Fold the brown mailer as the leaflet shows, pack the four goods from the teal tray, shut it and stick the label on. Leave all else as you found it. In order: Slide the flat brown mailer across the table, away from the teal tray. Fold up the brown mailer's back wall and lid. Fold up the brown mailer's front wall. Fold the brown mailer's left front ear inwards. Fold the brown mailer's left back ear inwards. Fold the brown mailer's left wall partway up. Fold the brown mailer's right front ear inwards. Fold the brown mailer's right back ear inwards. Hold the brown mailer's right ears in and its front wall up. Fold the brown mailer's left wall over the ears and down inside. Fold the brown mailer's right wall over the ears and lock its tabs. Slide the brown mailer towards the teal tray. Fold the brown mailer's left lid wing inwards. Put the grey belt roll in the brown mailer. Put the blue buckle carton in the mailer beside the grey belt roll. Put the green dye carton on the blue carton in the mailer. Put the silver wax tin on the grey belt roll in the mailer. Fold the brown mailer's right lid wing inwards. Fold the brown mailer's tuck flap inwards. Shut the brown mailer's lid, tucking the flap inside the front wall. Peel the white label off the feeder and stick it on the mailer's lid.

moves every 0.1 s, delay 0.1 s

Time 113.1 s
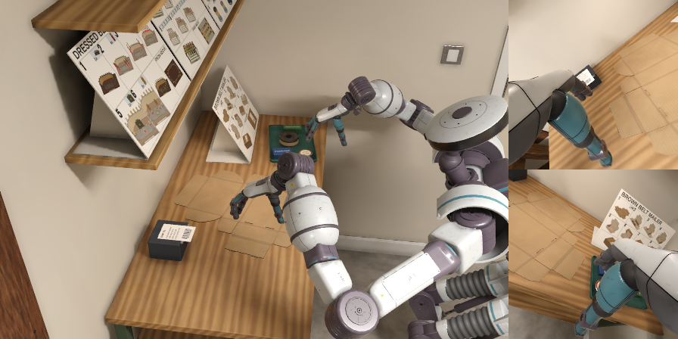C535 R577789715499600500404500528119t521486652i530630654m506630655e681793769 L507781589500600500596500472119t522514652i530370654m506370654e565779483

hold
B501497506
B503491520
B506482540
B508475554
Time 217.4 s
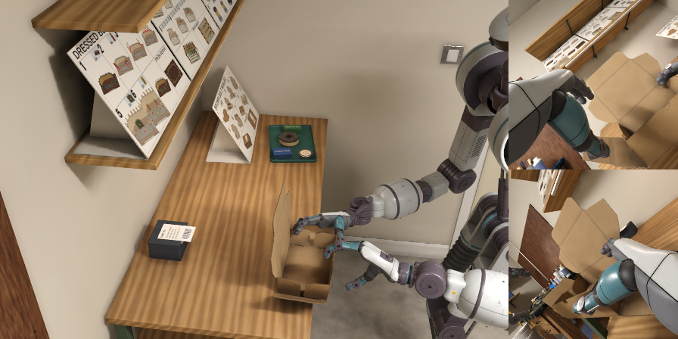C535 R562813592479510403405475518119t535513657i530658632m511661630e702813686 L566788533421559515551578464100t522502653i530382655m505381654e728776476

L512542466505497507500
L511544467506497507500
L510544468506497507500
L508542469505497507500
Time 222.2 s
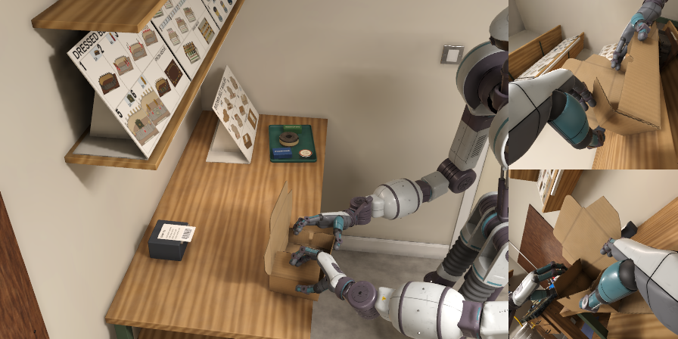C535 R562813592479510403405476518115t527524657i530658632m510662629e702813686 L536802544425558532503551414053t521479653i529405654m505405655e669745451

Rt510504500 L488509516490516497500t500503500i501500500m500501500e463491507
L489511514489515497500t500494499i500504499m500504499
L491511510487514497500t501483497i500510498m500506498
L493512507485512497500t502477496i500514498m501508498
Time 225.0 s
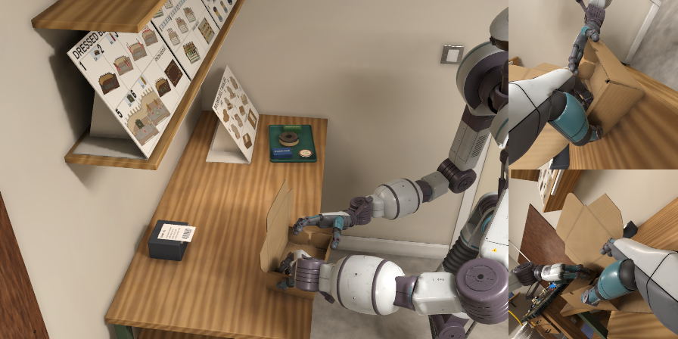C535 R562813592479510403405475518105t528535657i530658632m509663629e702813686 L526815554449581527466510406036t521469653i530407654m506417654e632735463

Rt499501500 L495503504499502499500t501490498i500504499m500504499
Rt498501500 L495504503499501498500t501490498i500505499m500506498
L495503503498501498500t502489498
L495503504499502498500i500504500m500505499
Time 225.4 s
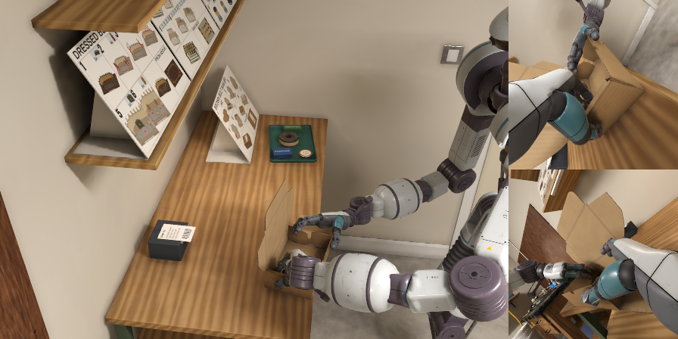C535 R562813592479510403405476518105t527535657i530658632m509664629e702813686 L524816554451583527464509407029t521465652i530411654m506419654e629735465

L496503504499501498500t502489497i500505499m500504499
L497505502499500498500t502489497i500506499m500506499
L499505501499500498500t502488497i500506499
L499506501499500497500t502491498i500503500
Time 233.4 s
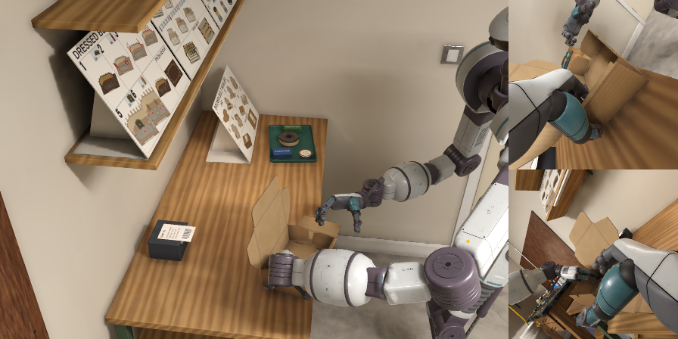C535 R575804606480509403404478518100t522497653i530618655m506618654e712807706 L518820557461588528456509410029t521468654i530416655m506420655e618737475

L499501499t503472491i500518494m500507496
L499501499500501500500t504464486i499523492m501511495
L499500499t504474490i499518494m501510496
L499500499i499516495m500510497
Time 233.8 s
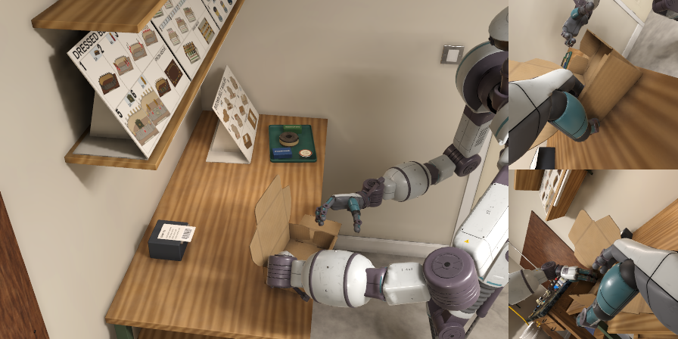C535 R575804606480509403404478518100t522498653i530618655m506618654e712807706 L517820556462588528455509411006t521452649i530426652m506425652e618737475

Lt503487496i500511497m500508498
Lt503490497i500509498m500506498
hold
L500500499t503486496i500511497m500508498
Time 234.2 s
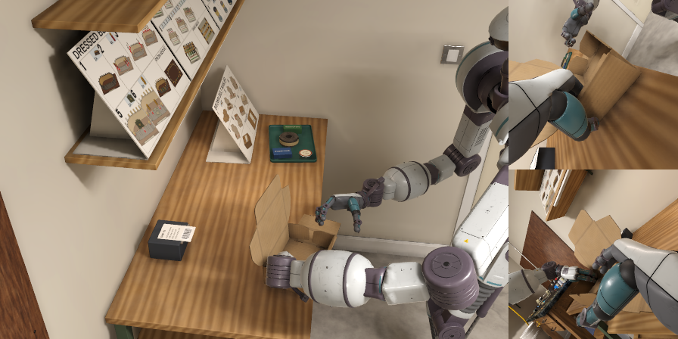C535 R575803606480509403404478518100t522498653i530618655m506618654e712807706 L517820556462588528455509411004t521452650i529427653m506427653e617738475

hold
Lt503484495i500511496m500509497
L500500500
Lt503483494i500512496m501509496
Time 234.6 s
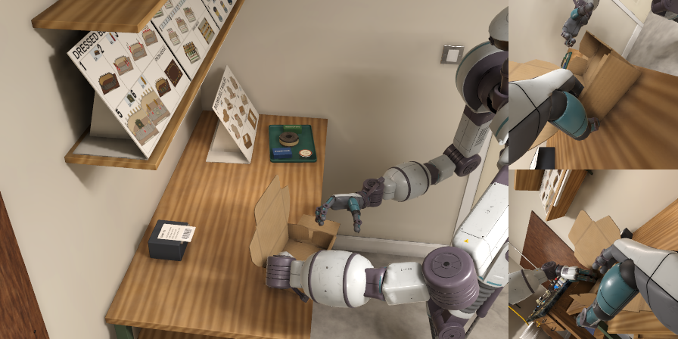C535 R575804606480509403404478518100t522498653i530618655m506618654e712807706 L517820556462588528455509411004t521453651i530428653m505428654e617737475

L499499499t503479493i499514495m501510496
Lt504476491i499516494m501512495
Lt503482494i499512495m501510496
Lt503482493i500513495
hold
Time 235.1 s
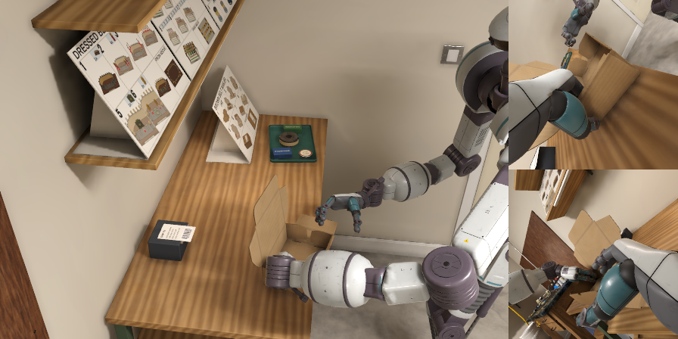C535 R575804606480509403404478518100t522498653i530618655m506618654e712807706 L517820556462588528455509411003t521453651i529428653m506429654e617737475

L500500499t502483494i500512495
hold
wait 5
L501499500
hold
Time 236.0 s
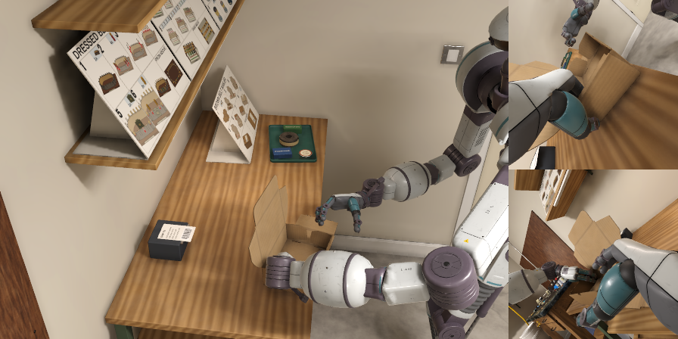C535 R575804606480509403404478518100t522498653i530618655m506618654e712807706 L517820555462588528455509411004t521453652i530428653m506429654e618737475

hold
hold
L501500499504501505500t502486495i500510496m500508496
L502500499508502510500t502490497i500507498m500506497
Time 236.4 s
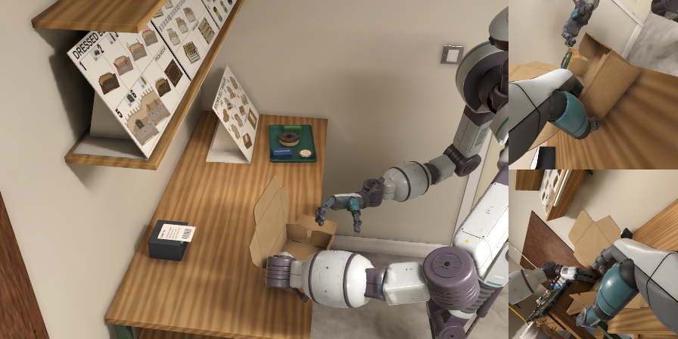C535 R575804606480509403404478518100t522498653i530618655m506618654e712807706 L517820555461588528455509411004t521453652i530428653m506429654e618737475

L503501498510502513500t501492498i500506498
R501500499 L503500498510501513500t501493498m500507496
L503500498510501513500i500505498
L502501499510501513500t501493498m500506497
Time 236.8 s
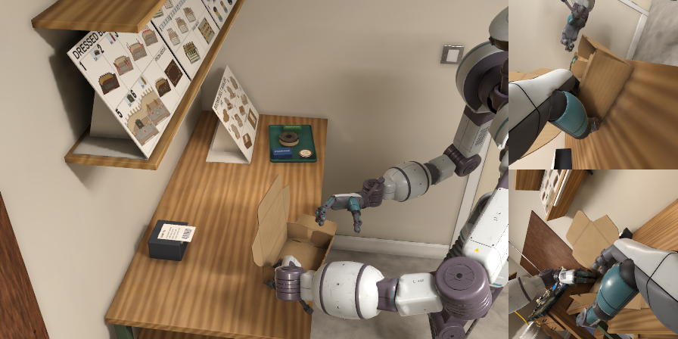C535 R575804606480509403404478518100t522498653i530618655m506618654e712807706 L517819555448575540451512414005t521454652i530428653m506429654e625742471

L501503499508501513500t501494498i500503499
L501505499506500512500t501495498
L501506499505500511500i500502499m500505497
L502508499504500510500t500496499i500501500
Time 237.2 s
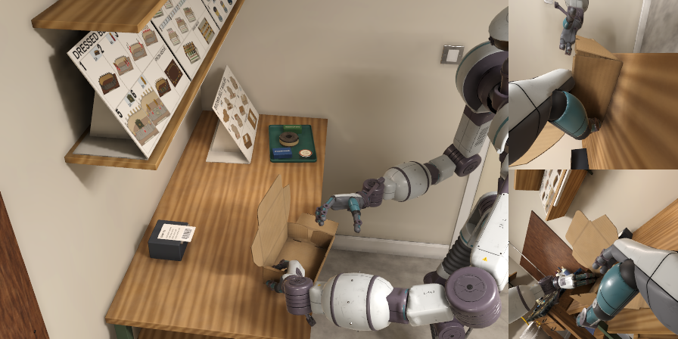C535 R575803606480509403404478518100t522498653i530618655m506618654e712807706 L517819555437562548448513415006t522455652i530428653m506429654e631748470

L501511499503500508500t499495499m500504498
L501513499t499493498i499502499m500501499
L500514499t499492498m500502500
L501514499i500503499
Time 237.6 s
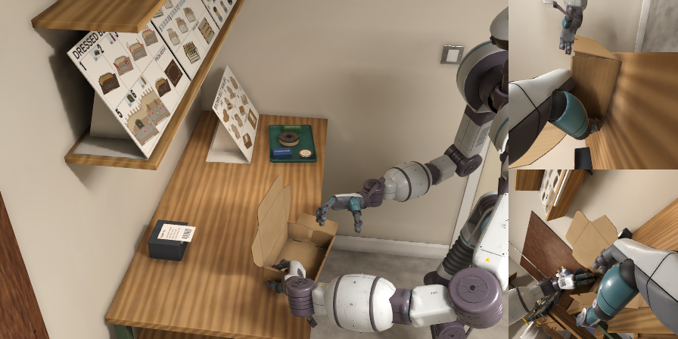C535 R576804606480509403404479518100t522498653i530618655m506618654e713807705 L517819555436560547449512415007t523456652i530428653m506428654e633749470

L502514499
hold
L502513499504502509500
hold
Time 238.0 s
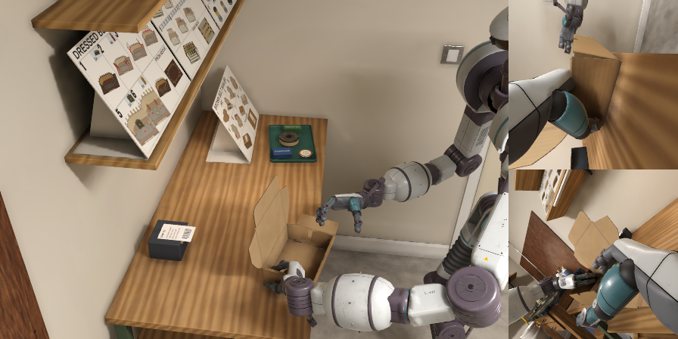C535 R576804606480509403404479518100t522498653i530618655m506618654e713807705 L517820555437562546450513415006t523455653i530428653m505428654e632749470

hold
R504497498505495501500e483489532 L502510500503500510500t500491497i500504499m501504498
R510495498511489503500e466476559 L502508500501499509500t500487496i499507498m501505498
R513493500514486503500e455466571 L502506501500499508500t500486496
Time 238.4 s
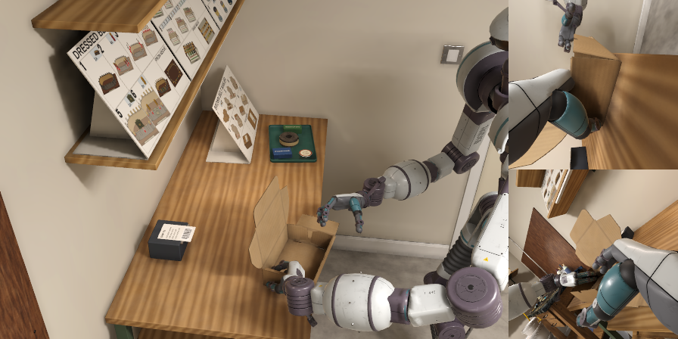C535 R577804606484513402404477513100t522498653i530618655m506618654e711806709 L517820555437563545451512414006t523455652i530429653m506428654e632749470

R513493500514486503500e453461564 L502504502500499508500i500507498
R515494498514486503500e453459556 L502503502500498506500m500506498
R515494498515487503500e456460546 L502501502499497505500t500486495i500508497
R515497499516488502500e464466534 L503501501499497505500
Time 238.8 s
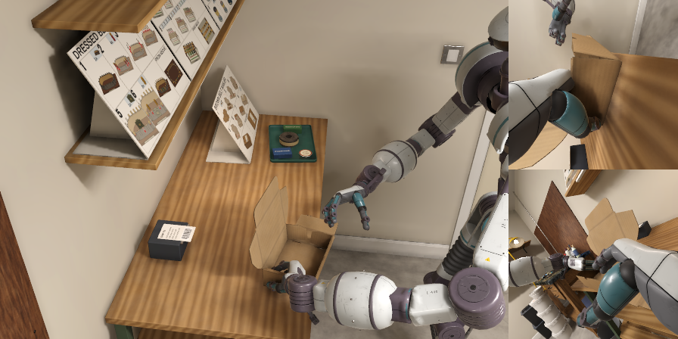C535 R584802605501532405404472490100t522498653i530618655m506618654e693791735 L517820555435563542452509412004t523454653i530429654m506429654e633747468

R513498500517489501500e477478520 L504501500500497504500
R512500500518490501500e487489508 L505501498501497503500
R512501499518491501500e491496502 L505502497501497502500
R511501499518492501500e490498500 L505501497500497502500
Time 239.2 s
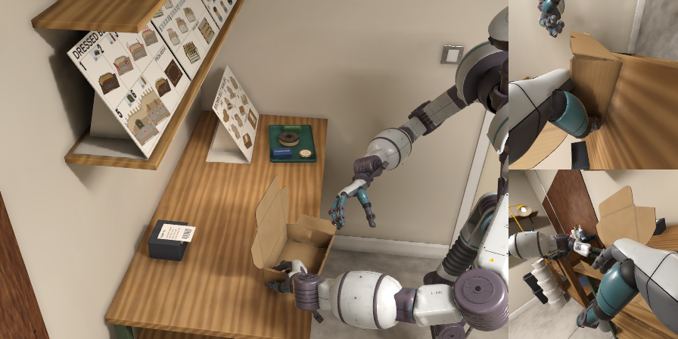C535 R590803605512554417408475470100t522498653i530618655m506618654e683782744 L518820554432562538456507411004t523454653i530429653m506429654e635746466

R511502500518493501500e489499499 L505503497500497501500
R510503501519496502500e491501497 L505502496500497501500
R510504502519499503500 L506502496501497501500
R510504503519500503500 L507501496501497501500
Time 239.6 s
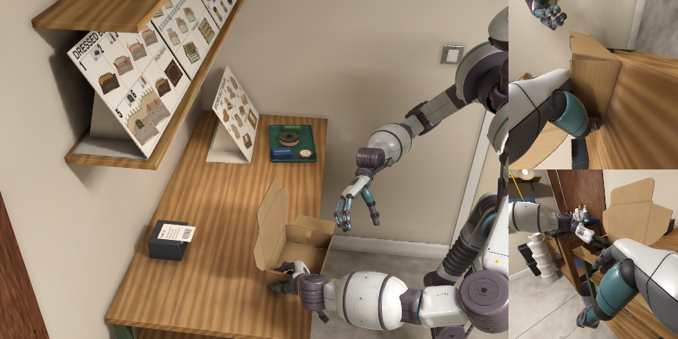C535 R594804606517573434411483458100t522498653i530618655m506618654e680782743 L520820553430562535460506409004t523454653i530429653m506429654e638745464

R510504504520501503500 L507502495501497501500
R508504504519504504500 L507502495500497501500
R507505504517506505500 L507502495500496501500
R506506506516508506500 L507502496501496501500
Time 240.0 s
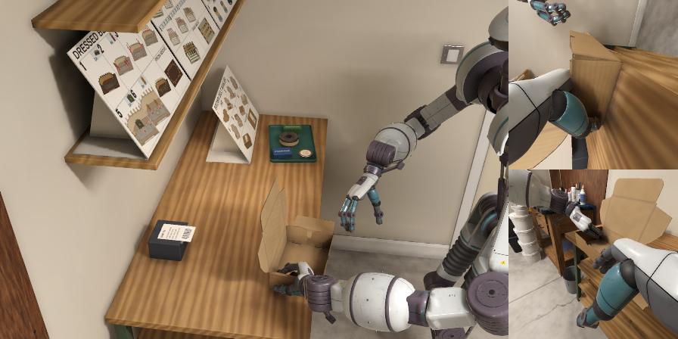C535 R598807609510588454410489458100t522498653i530618655m506618654e678785740 L522820551428562532464506407004t523454653i530429653m506429654e641744461

R505504506514510507500 L508501496501496501500
R504503506512512508500 L507501495500496501500
R503503506510514510500 L507502495500496501500
R501502507508515511500 L506502496501496501500t500488496i500506498
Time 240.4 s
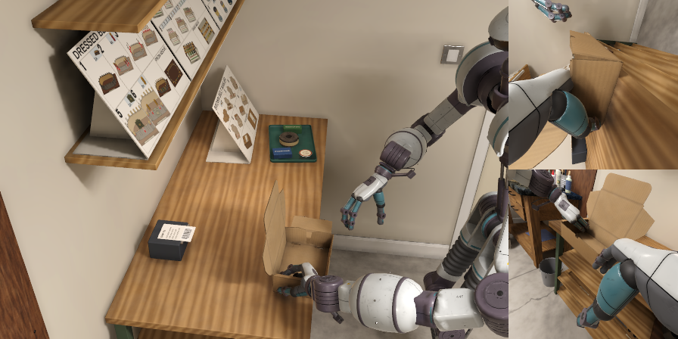C535 R599808612496595471405487470100t522498653i530618655m506618654e682791733 L525820549426562527470506405004t523454653i530429653m506429654e644743459

R501502506505515511500 L506501496501497501500t499490497i500505499m500504498
R501501506503514512500 L506501497500497501500t500488496m500505498
R501500505501514513500 L504501497t500486495i500507498
R501499506498514514500e538510485 L504501498500498501500t500485495m501506498
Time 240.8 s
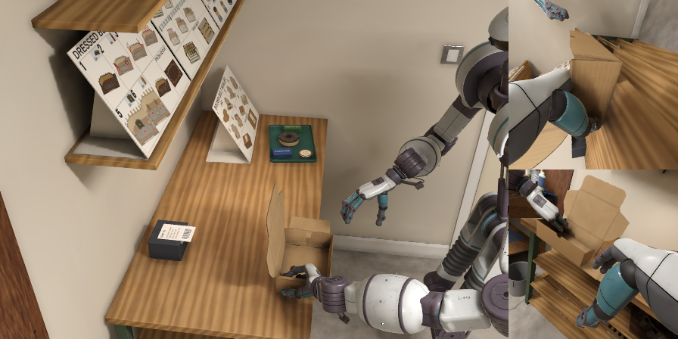C535 R598808616475595479404473489100t522498653i530618655m506619654e693798725 L528820547425562524474506404005t523454653i530429654m505429654e647741457

R501498505496513514500e540507487 Li499508498
R502498505496512515500 L503502499
R502498504496511514500 L502501499500499501500
R502501503498507509500 Lt500487496i500506498m500505498
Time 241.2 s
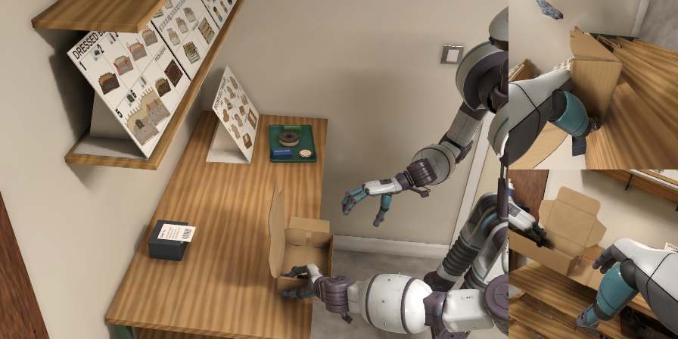C535 R597806618454587481411455509100t522498653i530618655m506619654e709801720 L529820546425561523476506403004t523455653i529430654m506430655e648740456

R501501501499503504500 L501501499t500485495i500507497
Lt500484495
Lt500486495i500506497
R500501499 Lt500484494i500507497m500506497
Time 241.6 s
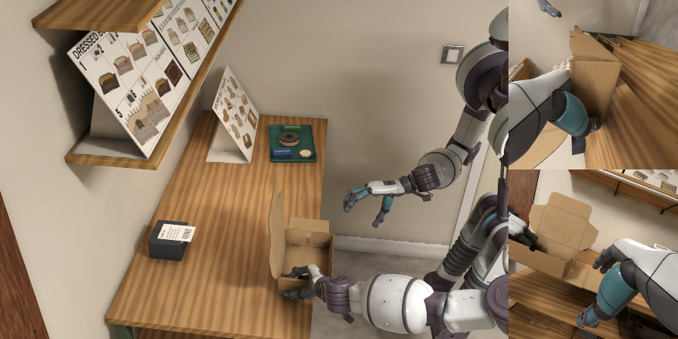C535 R597806619448584482414450513100t522498653i530618655m506619654e716802716 L529820546424562522477506403004t523454653i529430654m506430655e649740456

Lt500484495
hold
R500500499
hold
R500500499
hold
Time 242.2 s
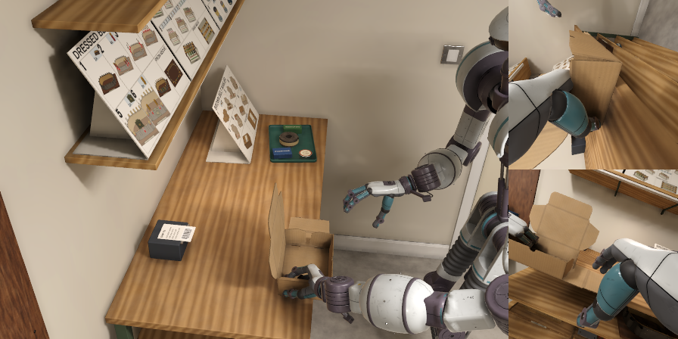C535 R597806619448584482414450513100t522498653i530618655m506619654e716802716 L529820546425562522477506403004t522454653i529429654m506429655e649740456

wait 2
L499497500t500492498i500504499m500503499
L499493500t500501500i500501500m500501500
L499490500i500499500m500499500
L500490501
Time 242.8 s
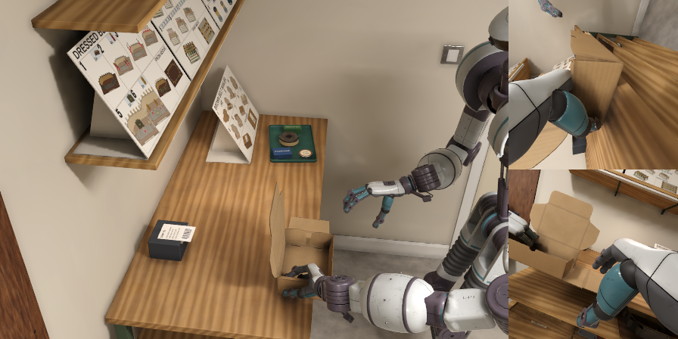C535 R597806619448584482414450513100t522498653i530618655m506619654e716802716 L529818546424561522476506403007t523456653i529429654m505429655e649739455

L501491501t500500499i500499500m500499500
L501491501500500498500i500499500m500499500
L502492502500500495500t500504500i500495500m500495500
L504495503499500492500t499509500i500490500m500489499
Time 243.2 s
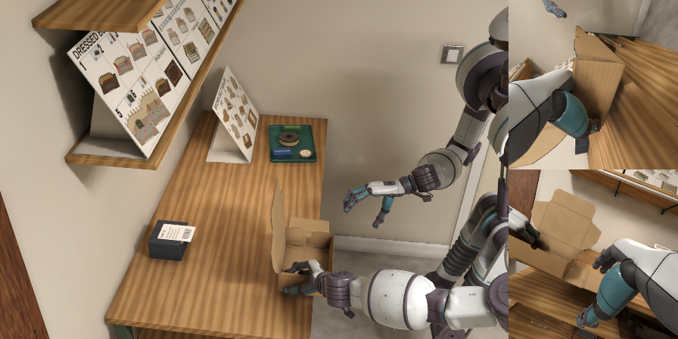C535 R597806619448584482414450513100t522498653i530618655m506619654e716802716 L529814546425562522477506403010t522457653i529427654m505427655e649737454

L507498504498500489500t499512500i500487500m500488499
L507498504497500488500t499512500i500487501m500489500
L507498505497500487500t500511500i500488501m500490500
L507498505497500486500t500511500i500488500m500490500
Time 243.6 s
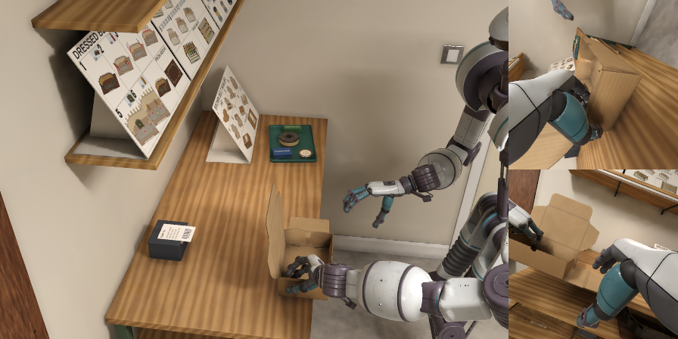C535 R597806619448584482414450513100t522498653i530618655m506619654e716802716 L532814548435573520478507403037t521470653i529412654m505413654e645730454

L506499505496500485500t500511500i500488500m500489500
L505501504495500484500t500511500i500489500m500489500
L504503504494499483500t500511500i500489500m500489500
L503504503493498483500t500512500i500489500m500489500
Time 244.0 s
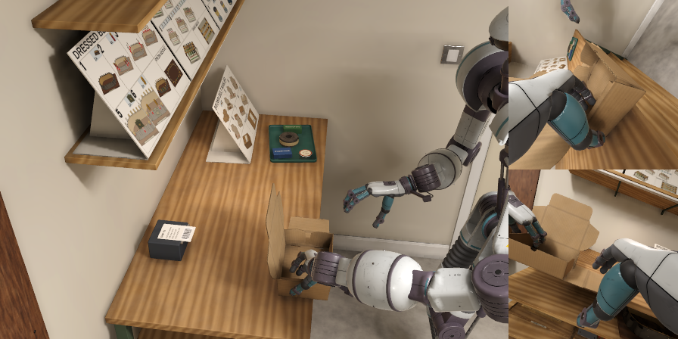C535 R597806619448584482414450513100t522498653i530618655m506619654e716802716 L536814549451586515479505402064t521483653i530398655m505400654e638725456

L502504504493498483500t500509500m500492500
L502505503492498482500i500497500
L502505504492498482500e471494517
L501505503493498483500i500501500e473494517
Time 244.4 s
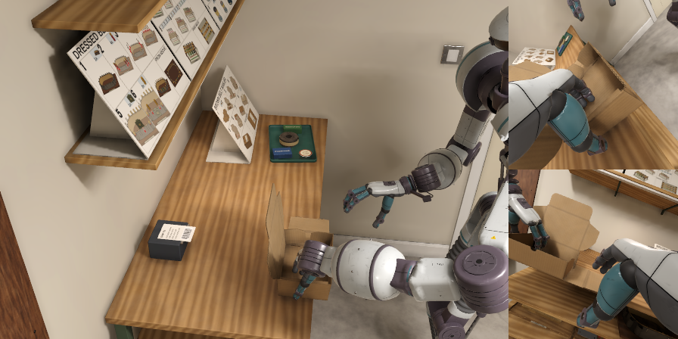C535 R597806619448584482414450513100t522498653i530618655m506619654e716802716 L538817550473596505482500402083t521494653i530389655m505390654e629723461

L501503502495499489500e483497512
hold
hold
hold
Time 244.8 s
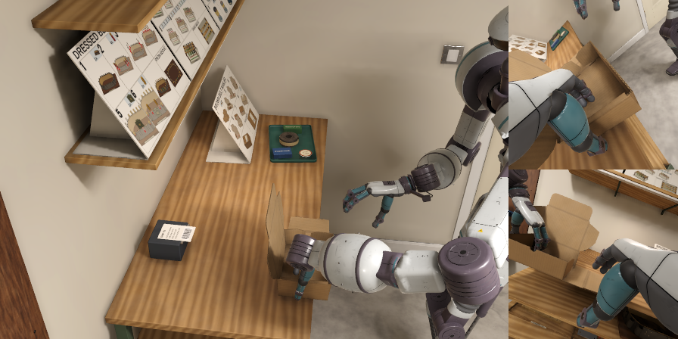C535 R597806619448584482414450513100t522498653i530618655m506619654e716802716 L538818551486599499483496401084t521494653i530390655m505390654e622722465

hold
R498512502503503505500 L500501501
R496523505507505510500 L500502502
R498531505509506512500e520503488 L502503502500499500500
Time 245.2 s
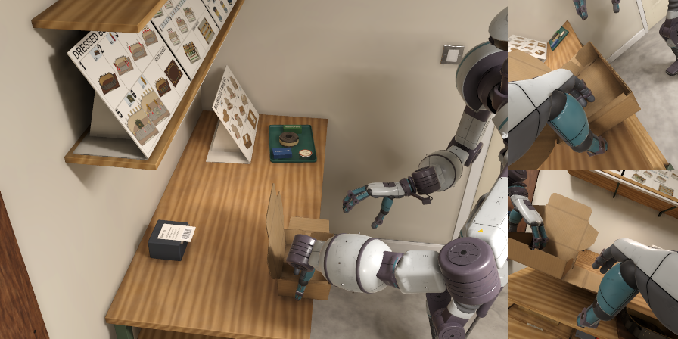C535 R596809619445582485417446514100t522498653i530618655m506619654e717802715 L539818551486599499483496401084t521494653i530390655m505390654e622722465

R497529505509506513500e515503488 L502502501
R497531505509506513500e513504486 L501502501
R496530505509506512500e510504485 L500502502
R497531505509506512500e505505486 L501503502
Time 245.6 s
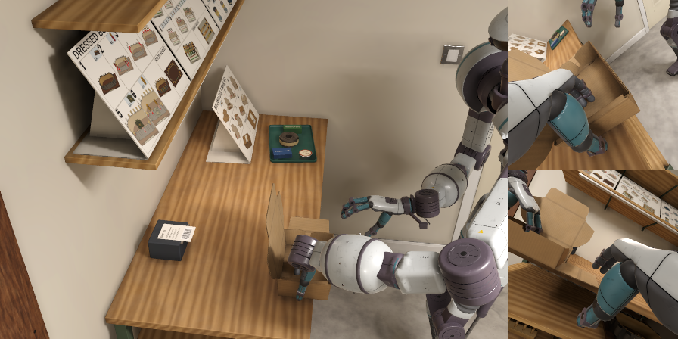C535 R594821623430572501429431513100t522498653i530618655m506619654e724803710 L539819551485599499484496401084t521494653i530390655m505390654e622722465

R496530506509506513500e499505487 L501503502
R496532505507504513500e494504492
R495530503504502514500e488504495 L500501500
R496531503502500514500 L500503500
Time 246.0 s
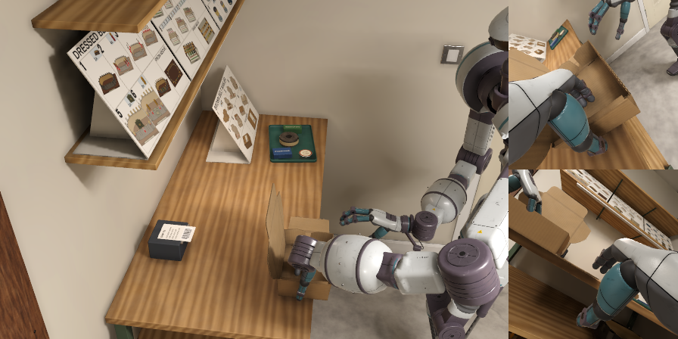C535 R592832625419557513444418509100t522498653i530618655m506619654e724805705 L539820552485599499484496401084t521494653i530390655m505390654e621723466

R496533503502500514500 L501505500
R494531503502500514500 L500502500
R493529503502500513500 L499502499
R486518503501500508500 L500504500
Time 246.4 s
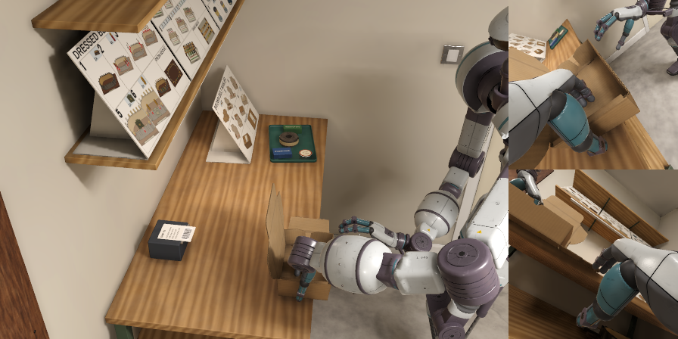C535 R590844627409539515462408506100t522498653i530618655m506619654e717807703 L539821552485599499484496401084t521494653i530390655m505390654e621723466

R476506504501500503500 L500504500
R471499505 L500504500
R473499505 L500505500
R482499503
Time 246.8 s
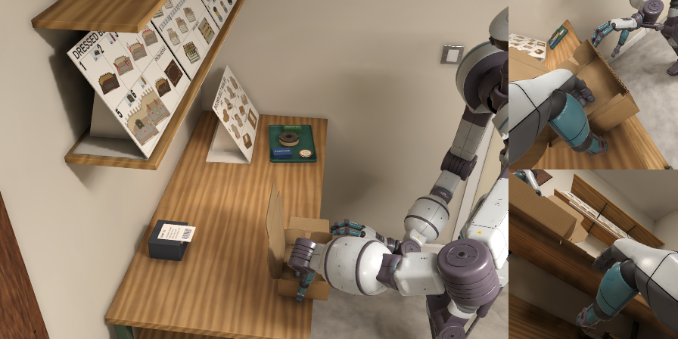C535 R580847628407534515467406505100t522498653i530618655m506619654e709809700 L539822552486599499484497401083t521494653i530390655m505390654e621724466

L500505499
Li501499500
hold
hold
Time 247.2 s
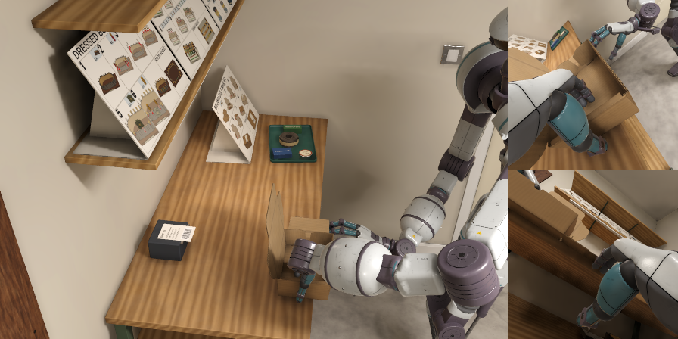C535 R577847629407534515466406505100t522498653i530618655m506619654e706809700 L540822552486599500484498401083t521494653i529390654m505390654e622724466

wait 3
R498499500
hold
hold
Li502499501
